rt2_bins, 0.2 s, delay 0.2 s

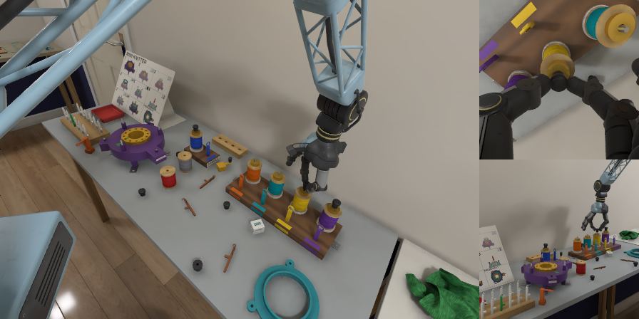R 339 -680 152, 6 -1 -100, 100 -7 6, 17, tips 0 -22 175, 30 95 176, 0 19 177, -30 94 176. Base. Camera -113 -321 645, 75 -22 -63, -22 -97 8

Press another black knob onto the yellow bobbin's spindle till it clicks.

0 128 128 128 128 128 128 251 128 128 128 128 128 128 128 128 128 128 128 128 128 128 128
